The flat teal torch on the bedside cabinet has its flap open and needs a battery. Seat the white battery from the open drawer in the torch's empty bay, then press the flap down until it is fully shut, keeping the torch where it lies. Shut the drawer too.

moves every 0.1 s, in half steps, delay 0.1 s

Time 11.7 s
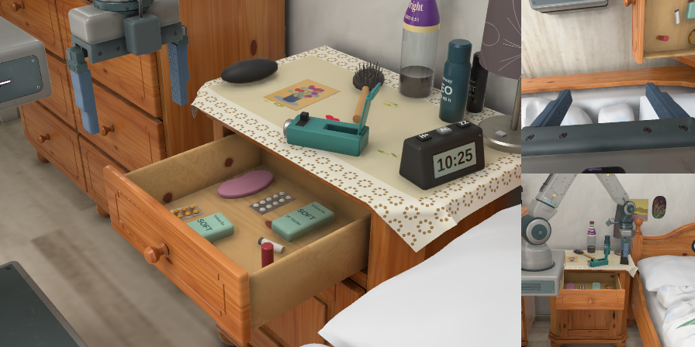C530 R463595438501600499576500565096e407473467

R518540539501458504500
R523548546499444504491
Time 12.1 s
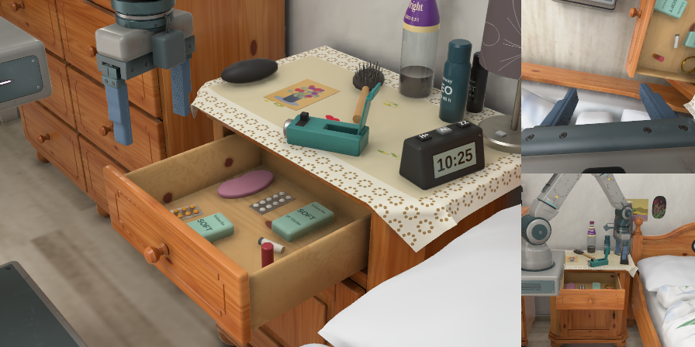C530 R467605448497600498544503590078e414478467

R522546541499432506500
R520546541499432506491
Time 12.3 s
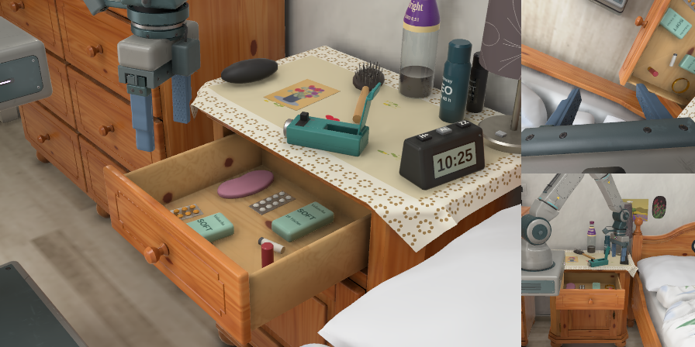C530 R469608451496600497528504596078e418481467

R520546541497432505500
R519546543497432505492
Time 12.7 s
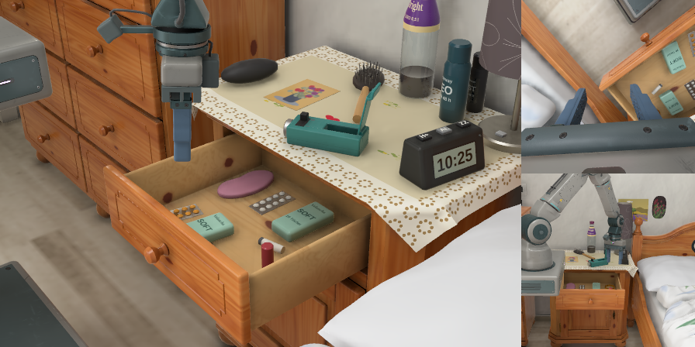C530 R473618459494600492480507598061e425488469

R522546541497432503500
R522546541495432503494
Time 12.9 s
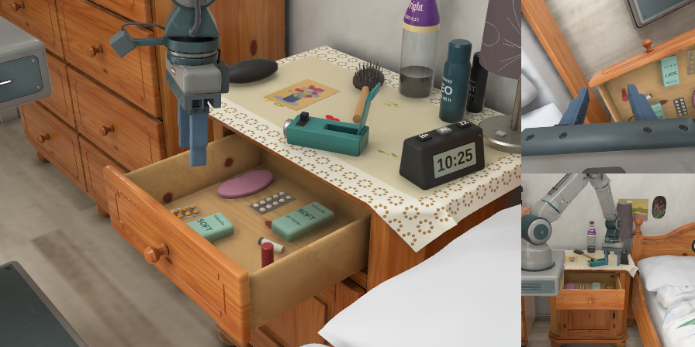C530 R476624465495599489451507587048e429491470

R522546540495432503500
R524546542496432501495
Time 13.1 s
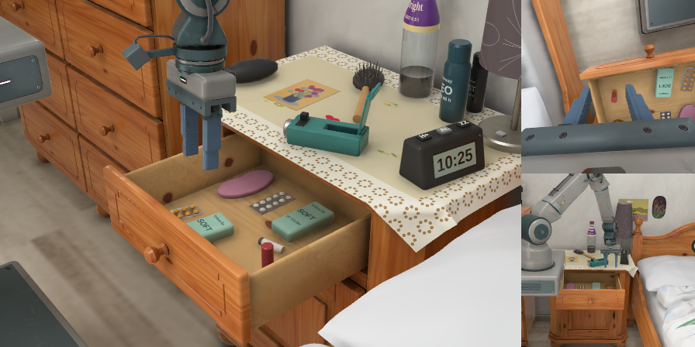C530 R477627468497599487436508577048e433495473

R522544540496432501500
R524544540494432501496
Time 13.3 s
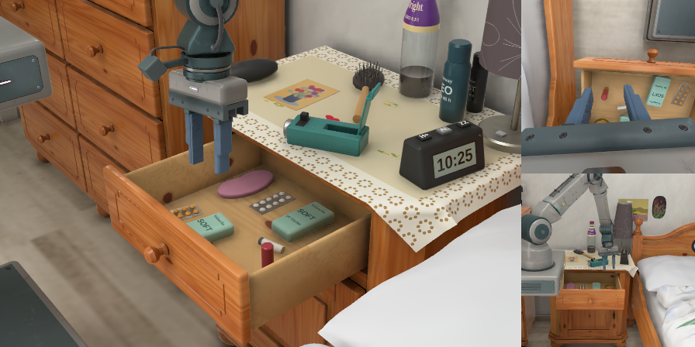C530 R480632472499599485420509559043e436498475

R524544540494432499500
R524546542494432499496
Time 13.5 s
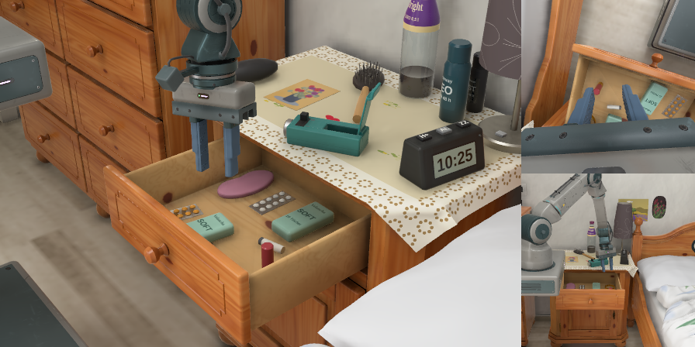C530 R482637476503598483408510538039e438502479

R524546542494432499500
R525546544495432497497
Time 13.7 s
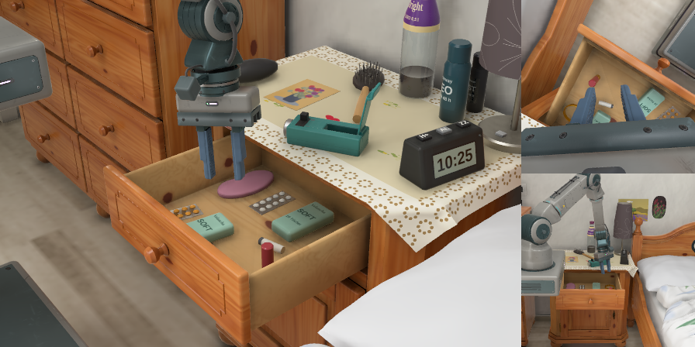C530 R485641481508598482402510515035e441505482

R525546544495432497500
R525546544495432497497
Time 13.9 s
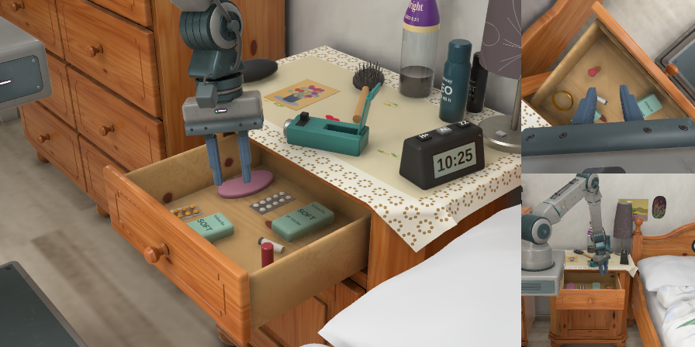C530 R487646485513598483401511491032e443509487

R525546544495432497500
R525546544495432497497
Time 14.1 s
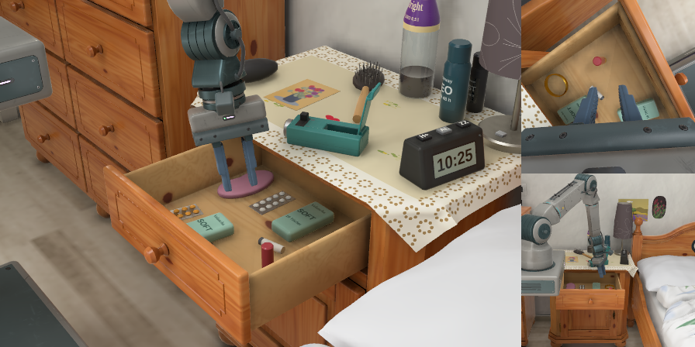C530 R490651490518597484406512467029e445513491

R527546547495432497500
R529550547495432497500
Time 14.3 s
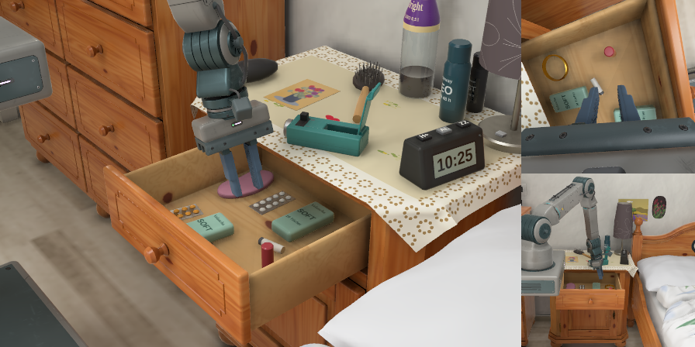C530 R492656495522597487417512445026e447517496

R527546545497442495500
R524540540499456496500
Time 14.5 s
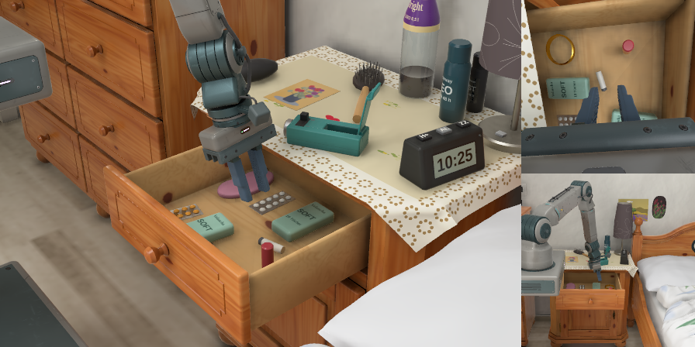C530 R496662500526596492434512426026e448522502

R516526528498474498500
R510512512498488498500
